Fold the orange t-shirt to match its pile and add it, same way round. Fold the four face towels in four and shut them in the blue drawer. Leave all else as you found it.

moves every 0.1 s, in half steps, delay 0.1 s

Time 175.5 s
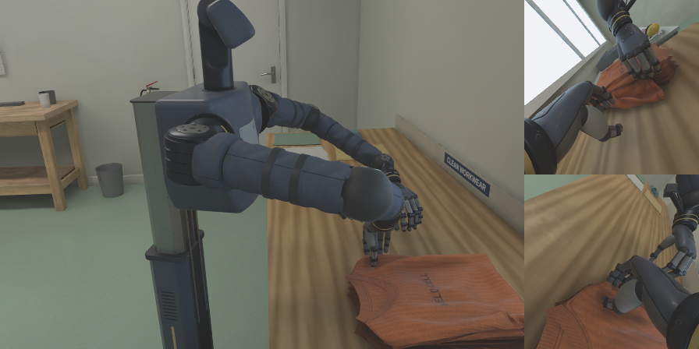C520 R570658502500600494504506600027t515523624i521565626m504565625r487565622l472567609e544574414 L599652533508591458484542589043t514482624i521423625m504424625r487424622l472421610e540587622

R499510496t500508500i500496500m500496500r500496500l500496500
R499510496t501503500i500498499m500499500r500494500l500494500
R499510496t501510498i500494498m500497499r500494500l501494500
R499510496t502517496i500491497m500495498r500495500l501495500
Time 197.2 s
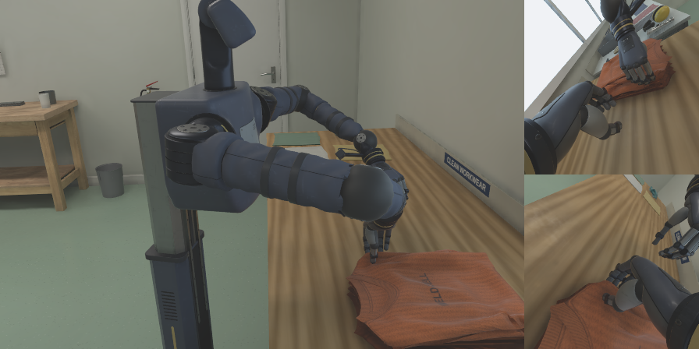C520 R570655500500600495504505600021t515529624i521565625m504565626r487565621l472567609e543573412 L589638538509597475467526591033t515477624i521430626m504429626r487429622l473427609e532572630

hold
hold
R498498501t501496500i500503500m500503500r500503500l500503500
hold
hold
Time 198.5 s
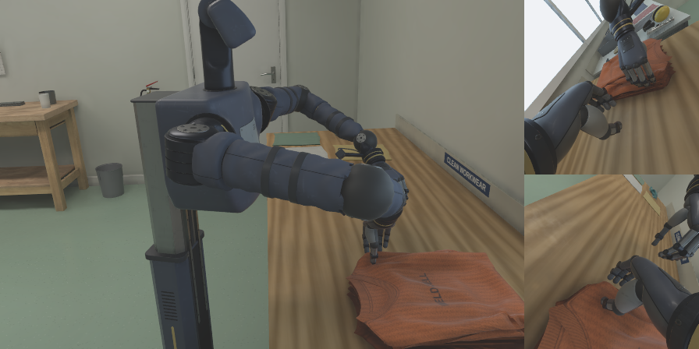C520 R570655501500600495504505600038t515521624i521573625m504573626r487574622l472575609e543573413 L589638538509597475467526591033t515477624i521430626m504429626r487429622l473427609e532572630

R499460498506504500500
R499446496508506500500e491470478
R500446492506514500500e492456480
R501452489504524499500e490448480
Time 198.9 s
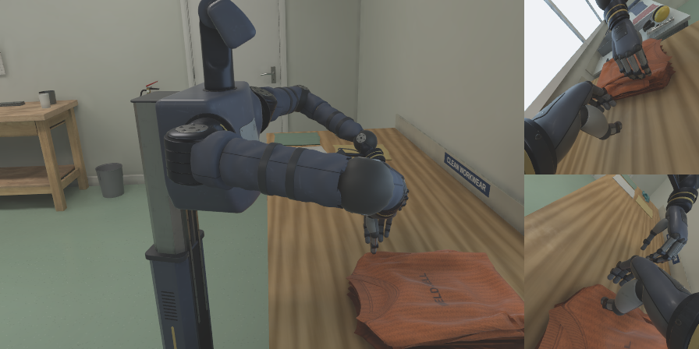C520 R570645500500600499508501600038t515520624i521573625m504573626r487574622l472575609e542568409 L589638538508597475467526591033t515477624i521430626m504429626r487429622l473427609e532572630

R504458480500530500500e487446479 Le504494499
R505462469500530500500e482446476
R508466458500532500500
R510470451501532502500
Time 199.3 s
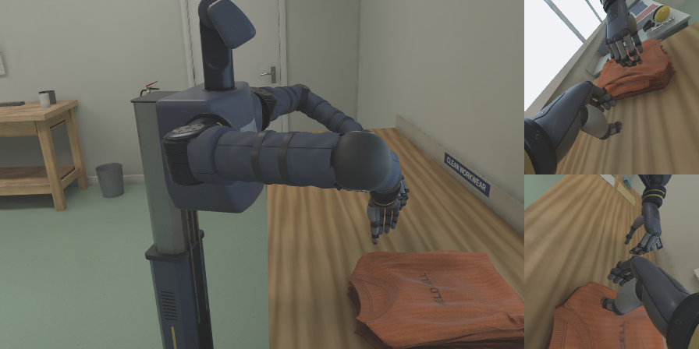C520 R571636495501600500529500596038t515520624i521573625m504573626r487574622l472575609e539557405 L589638538509597475467526591033t515477624i521430626m504429626r487429622l473427609e532571630

R513472446501532502500
R514474442500532500500
R514476442498532501500
R511478440498532501500
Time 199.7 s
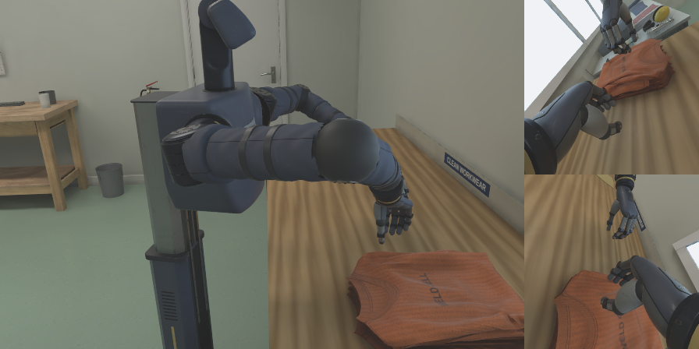C520 R574630483500600501552499585038t515520624i521573625m504573626r487574622l472575609e532550397 L589638538509597475467526591033t515477624i521430626m504429626r487429622l473427609e532571630

R512480442500532500500
R510480443500532500500e465486469
R511480447500530500500
R510482449498530501500
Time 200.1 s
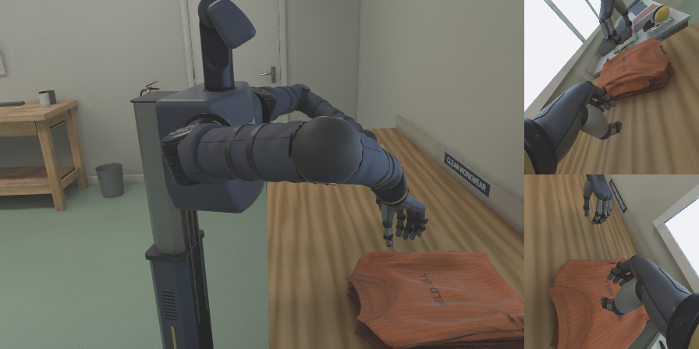C520 R576626470500600501571500570038t515520624i521573625m504573626r487574622l472575609e525547389 L589638538509597475467526591033t515477624i521430626m504429626r487429622l473427609e532571630

R508484450498532501500
R509484447500532500500
R509484445500532500500
R509484445500532500500
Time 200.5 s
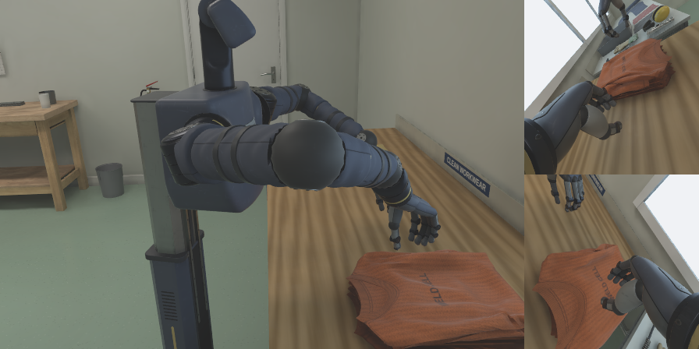C520 R579622459500600501586500551038t515520624i521573625m504573626r487574622l472575609e518546383 L589638538509597475467526591033t515477624i521430626m504429626r487429622l473427609e532571630

R509486445500532500500
R507488448498530501500e475494485
R506490450498528501500e478492488
R507492454498526501500e480496489
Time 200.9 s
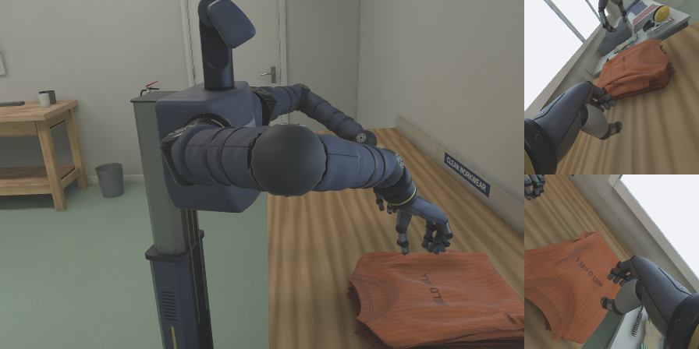C520 R580619447500600500595500530038t515520624i521573625m504573626r487574622l472575609e511546378 L589638538509597475467526591033t515477624i521430626m504429626r487429622l473427609e532571630

R504496465500518500500e485500492
R504498478500512500500
hold
R499500498
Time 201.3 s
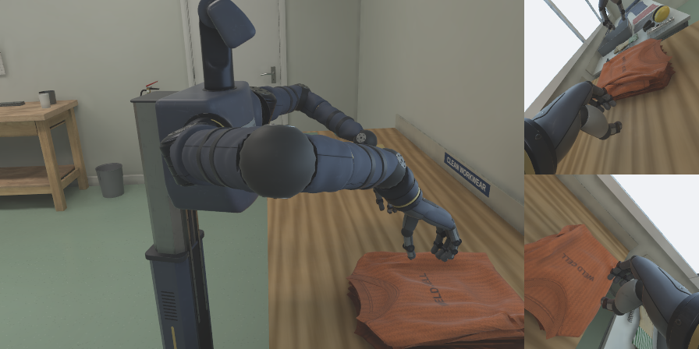C520 R581618441500600501599500517038t515520624i521573625m504573626r487574622l472575609e508546376 L589638538509597475467526591033t515477624i521430626m504429626r487429622l473427609e532571630

hold
R500500500
Li500499500
Lt515494500i500487500m500495501r500499500
Lt540474492i502465496m500474504r499488502l498496500
